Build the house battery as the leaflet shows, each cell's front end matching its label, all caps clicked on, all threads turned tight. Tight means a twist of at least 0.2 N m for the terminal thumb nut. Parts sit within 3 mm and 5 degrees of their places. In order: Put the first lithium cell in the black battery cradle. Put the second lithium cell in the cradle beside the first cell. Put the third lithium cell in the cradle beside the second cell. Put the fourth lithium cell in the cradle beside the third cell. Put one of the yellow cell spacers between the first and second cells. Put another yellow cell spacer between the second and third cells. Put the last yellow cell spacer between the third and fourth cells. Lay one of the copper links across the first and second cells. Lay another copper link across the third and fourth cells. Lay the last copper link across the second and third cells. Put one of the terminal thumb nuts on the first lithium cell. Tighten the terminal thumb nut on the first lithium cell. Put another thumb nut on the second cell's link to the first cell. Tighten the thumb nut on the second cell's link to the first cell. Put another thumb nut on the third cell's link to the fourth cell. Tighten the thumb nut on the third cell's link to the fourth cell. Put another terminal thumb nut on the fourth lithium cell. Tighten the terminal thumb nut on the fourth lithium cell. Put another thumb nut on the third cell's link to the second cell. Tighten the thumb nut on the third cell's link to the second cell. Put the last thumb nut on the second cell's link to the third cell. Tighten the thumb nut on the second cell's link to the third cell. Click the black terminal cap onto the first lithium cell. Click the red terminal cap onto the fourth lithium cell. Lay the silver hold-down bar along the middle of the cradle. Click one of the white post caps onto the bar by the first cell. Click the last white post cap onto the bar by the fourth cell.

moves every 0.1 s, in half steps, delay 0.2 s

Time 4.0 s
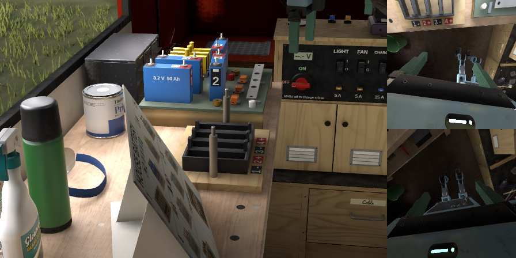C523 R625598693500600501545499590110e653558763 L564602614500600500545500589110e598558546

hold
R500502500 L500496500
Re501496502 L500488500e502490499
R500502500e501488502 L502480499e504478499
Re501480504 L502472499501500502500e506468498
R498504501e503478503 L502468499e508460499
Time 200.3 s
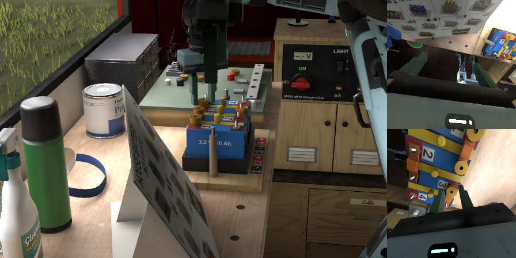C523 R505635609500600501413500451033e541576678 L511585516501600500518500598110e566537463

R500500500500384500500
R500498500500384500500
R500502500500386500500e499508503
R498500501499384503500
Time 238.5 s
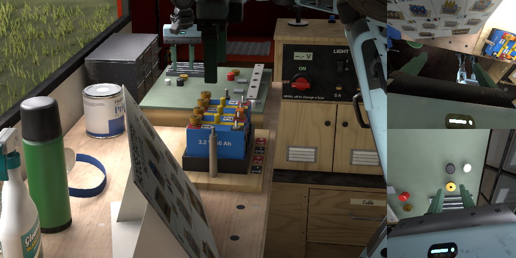C523 R493645710500600501400500499038e569584715 L511585515501600500518500598110e566537463

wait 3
R501508502500498500500
R501516502500496500500
R501524502500496500500
R501526502
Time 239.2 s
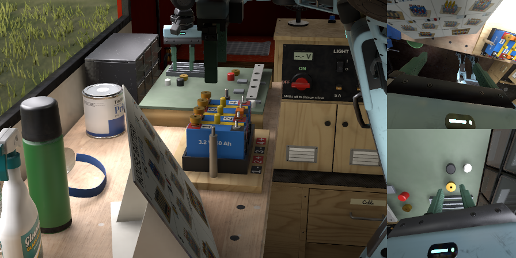C523 R493646710500600501400500498038e569584715 L511585515501600500518500598110e566537463

R501524502500498500500
R501518502
R500510500
R499504498500500500462
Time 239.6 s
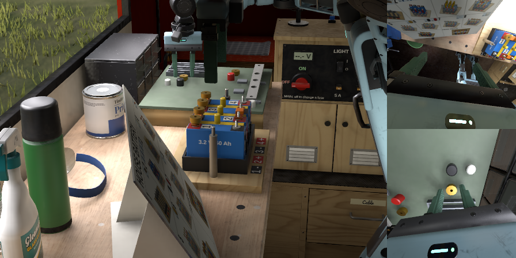C523 R493651711500600501400500496038e569587715 L511585516501600500518500598110e566537463

hold
hold
hold
R500498500
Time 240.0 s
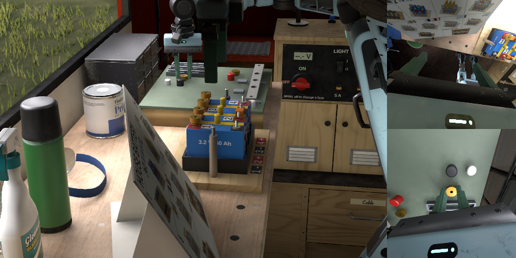C523 R493652711500600501400500496024e569587715 L511585515501600500518500598110e566537463

R500486500
R500472500
R503452494
R506438483500498500500e506470503
R511444466500484500500e509468504
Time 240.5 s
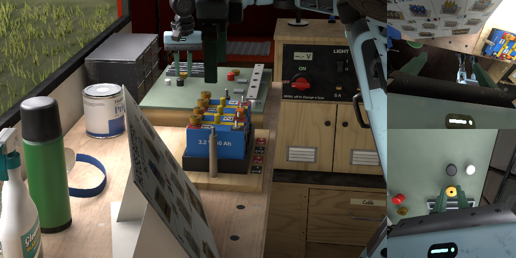C523 R493649711500600501400500496023e569586715 L511585516501600500518500598110e566537463

R516462450500468500500
R526476426499450498500
R534480404499436498500
R539482385500420500500
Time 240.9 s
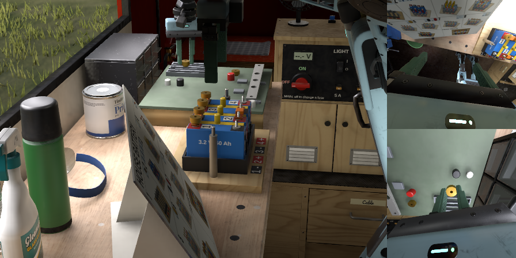C523 R495638704500600501401500485023e571581716 L511585515501600500518500598110e566537463

R542482374500406500500e492488493
R543480371500398500500e481486486
R542480374499396498500e472488479
R543482376499396498500e464490472
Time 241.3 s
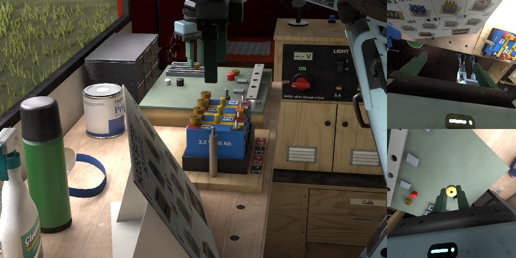C523 R503634681500600501425501434023e571579716 L511585516501600500518500598110e566537463

R542482377500396500500e457490464
R543484378500394500500e455488459
R542482377499396498500
R542482374499398498500
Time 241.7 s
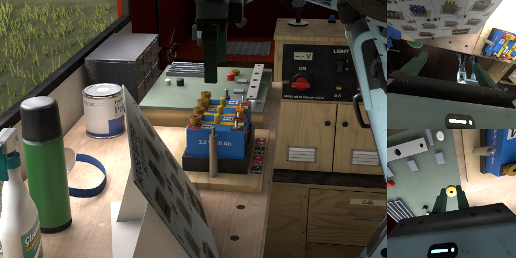C523 R512630654500600501493501400023e564577710 L511585516501600500518500598110e566537463

R542482374500404500500
R539484385498416501500e448484426
R535486398497430499500
R527488421499450498500
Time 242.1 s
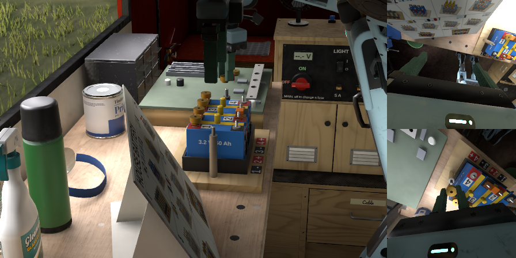C523 R521626627500600501563501423023e552575697 L511585516501600500518500598110e566537463

R522492440500466500500
R515500460498478501500
R509506475498486501500
R504512486500492500500
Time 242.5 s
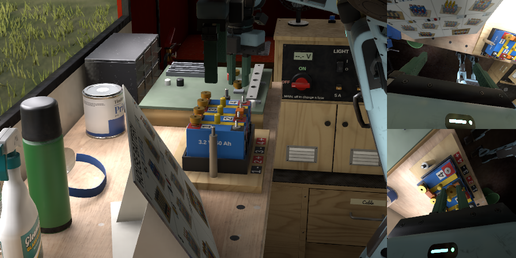C523 R527624609500600501589500454023e544572684 L511585515501600500518500598110e566537463

R502512495500498500500
hold
hold
hold
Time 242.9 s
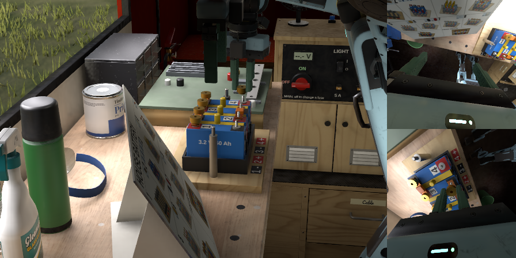C523 R528626606500600500592500461023e543574681 L511585515501600500518500598110e566537463

hold
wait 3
R497512499
R496524497502500499500
R498530496
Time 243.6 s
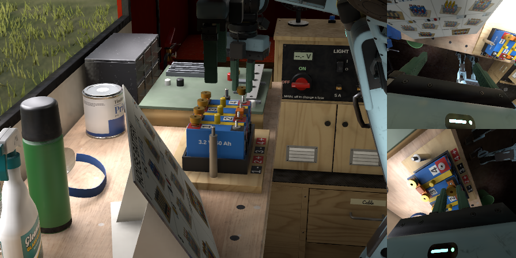C523 R528626606500600500592500460023e543574682 L511585515501600500518500598110e566537463

R499526498
R500524500
R500520500
R500512500
